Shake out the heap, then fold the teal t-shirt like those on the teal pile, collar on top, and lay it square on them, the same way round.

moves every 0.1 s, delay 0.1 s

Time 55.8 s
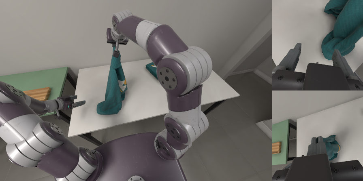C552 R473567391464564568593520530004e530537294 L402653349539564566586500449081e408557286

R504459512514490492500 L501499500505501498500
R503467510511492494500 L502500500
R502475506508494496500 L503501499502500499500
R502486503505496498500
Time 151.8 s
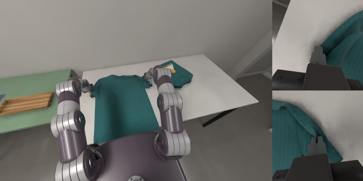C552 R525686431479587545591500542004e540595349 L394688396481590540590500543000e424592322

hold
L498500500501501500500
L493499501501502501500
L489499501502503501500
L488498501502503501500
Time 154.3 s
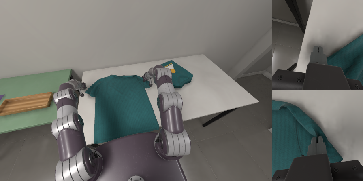C552 R526686432479587546591500542004e540594349 L375687404485585551596500529010e414606320

R505476514504505502500 L503472488497500499500
R507478517504506502500 L505470481496500499508
R507486517503505501500 L508473474494500498500
R507494516503504501500 L510478469494500498505
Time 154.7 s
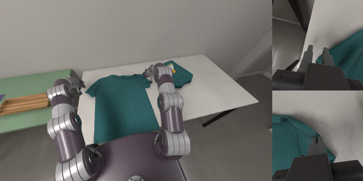C552 R527678437480584551593500536004e541592349 L377678400485587548596500529026e414594318

R507497514503504500500 L511483467494500498500
R506497512503504500500 L512486465494500498504
R505498511502504501500 L513488464494500498500
R505497511502504501500 L513489464495500498505
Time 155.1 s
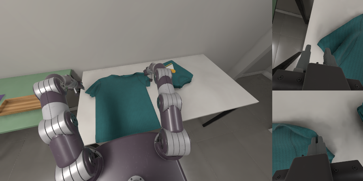C552 R530676444483582555595500530004e541596350 L381670387487590541596500529035e416578313

R505498509503503500500 L513491464495500498500
R505497508503503500500 L514494463494500498504
R505499507502503501500 L514495463494500498500
R505498507503504501500 L514496463494500498503
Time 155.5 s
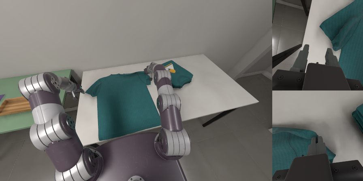C552 R532676448485580558597500526004e542601351 L386666372489593535596500529044e419567306

R506499505503504500500 L514499462494500498500
R506500505502504500500 L513500462494500498503
R506502504502504500500 L513500462493500498500
R506504504502504500500 L513500462493500498503
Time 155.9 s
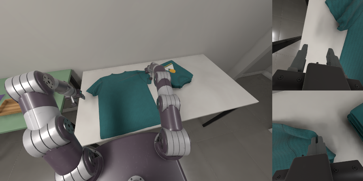C552 R534676452487578561598500520004e542604352 L392666357492596528596500529050e421560300

R506505504502504500500 L513500462493500498500
R506507503502504500500 L513500462493500498503
R506507503502504500500 L514500462493500498500
R506509502502503500500 L514500462493500498503
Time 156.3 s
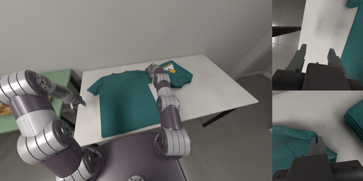C552 R536678453490577563599500515004e542608352 L397666344494598520596500529056e424554295

R506509502502503500500 L514500462493500497500
R505509501501503500500 L512500466493500498500
R504507500501503500500 L509500473495500498500
R502504499501502500500 L505500483497500499500
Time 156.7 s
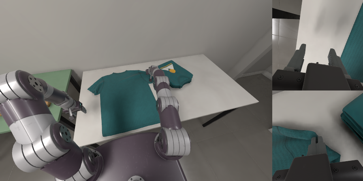C552 R539683455494576565599500510004e543614353 L403666327497599510596500529059e426551290

R501501499 L502500492
L501499497
hold
hold
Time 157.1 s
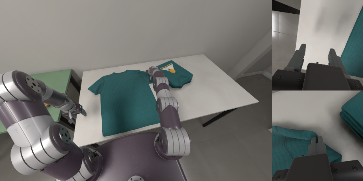C552 R539684455495575566600500509004e543615353 L404666323498600507596500529059e426550288

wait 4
R501498498
R503498497 B500500502
R506498497500501500500 B500499504
R508499497500502500500 B500499506
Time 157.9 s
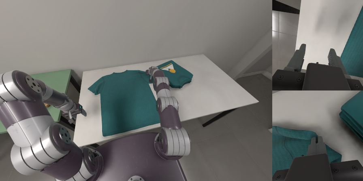C552 R540684455495575566600500509004e543614353 L404666323498600507596500529059e426550288

R510500497 B499499507
R513499496500502500500 B499499509
R515498495500503500500 B499498512
R516498495500503500500 B499498514
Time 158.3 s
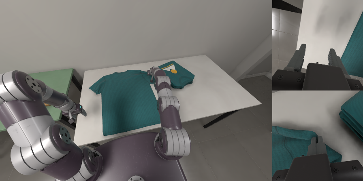C552 R544684454496575566600500506004e545612352 L404666323498600507596500529059e426550288

R518499494500503500500 B499497515
R521500493500503500500 B499497516
R522499493500503500500 B499497518
R524499492500504500500 B499497519
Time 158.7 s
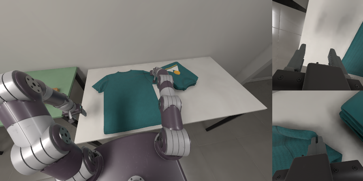C552 R551684452499575566600500502004e548609352 L404666323498600507596500529059e426550288

R525498491500505500500 B499497520
R526499490500504500500 B499497521
R528499490500504500500 B499496523
R528499489500505500500 B499496524
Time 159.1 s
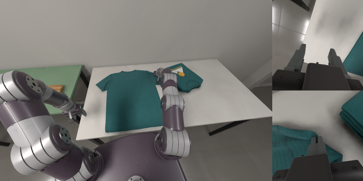C552 R561684449503575566600500496004e553606351 L404666323498600507596500529059e426550288

R529499488500505500500 B498496524
R529499487500505500500 B498496524
R528498487500505500500 B499496524
R529498486500505499500 B499496525
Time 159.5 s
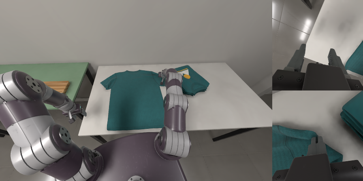C552 R573684445507575565599500489004e558603350 L404666323498600507596500529059e426550288

R528500486500505499500 B498496525
R528499485500505500500 B498496525
R528498484500505500500 B499496524
R528498484500505500500 B499496524
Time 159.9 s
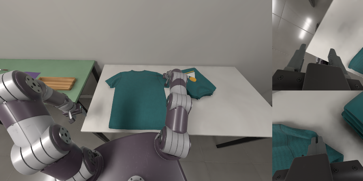C552 R585684440512575565598500482004e563601347 L404666323498600507596500529059e426550288

R526499485500505500500 B499497524
R524500485500504500500 B499497523
R523499485500504500500 B499497521
R521499485500504500500 B498496520
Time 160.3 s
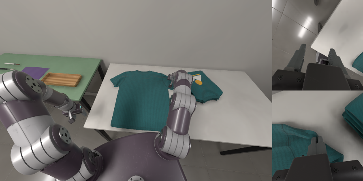C552 R596684434516575564597500476004e568599344 L404666323498600507596500529059e426550288

R520499485500504500500 B498497519
R519499486500504500500 B499497518
R517498487500503500500 B499497516
R514499489500503499500 B499497515
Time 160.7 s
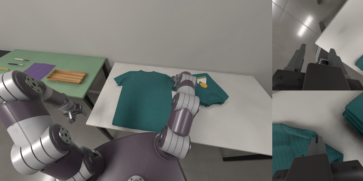C552 R605684429519575563595500470004e572599341 L404666323498600507596500529059e425550289

R513499490500503500500 B499498514
R511499490500502500500 B500499512
R509498492500502500500 B500499509
R507498493 B500499507
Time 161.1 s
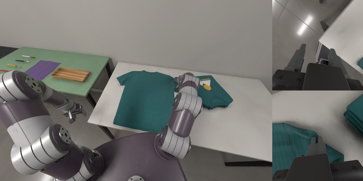C552 R611684425522576562594500467004e574599339 L404666323498600507596500529059e425550288

R505500494500501500500 B499499506
R504499496
B500499502
hold
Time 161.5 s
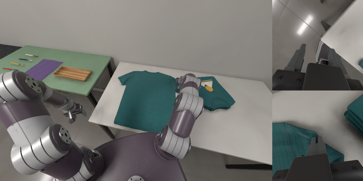C552 R614684423523576561594500465004e575599337 L404666323498600507596500529059e426550288

hold
hold
hold
hold
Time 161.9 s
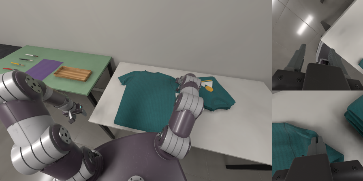C552 R614684423523576561594500465004e575599337 L404666323498600507596500529059e426550288

L508500499499502500500
L517500500497503500500
L527500501495505500500
L535500501493507500500
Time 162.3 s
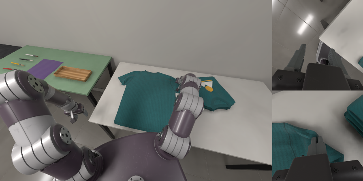C552 R614684423523576561594500465004e576599338 L408666323498600505596501527059e428549289

L539500501492509499500
L539501501492509499497
L539502501492510499500
L539503500492510499500
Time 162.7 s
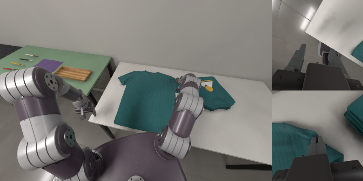C552 R614684423523576561594500465004e575599338 L423667324497600494599503516056e436550294

L539504500491510499500
L539505500490511498500
L537506501489512498500
L535508500489512498497
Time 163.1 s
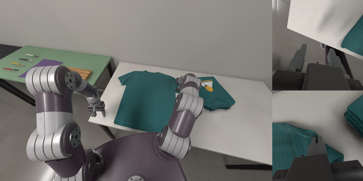C552 R614684423523576561594500465004e575599338 L440668325496598481600504500056e446553300

L533509500489512499500
L531511500490511499500
L527518500493508499500
L523524500496505499500
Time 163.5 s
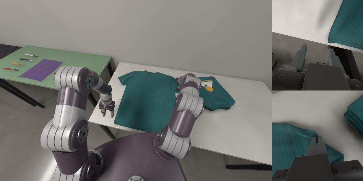C552 R614684423523576561594500465004e575599337 L454672325492594467598502482053e456560307

L516524500498502499500
L510519500
L504511499
hold
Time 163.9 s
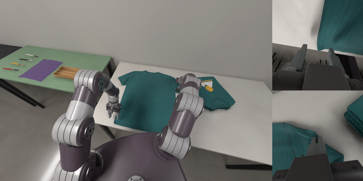C552 R613684423523576561594500465004e575599337 L462682326491592463597501478053e461568313

hold
hold
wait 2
L499499499
L498499499
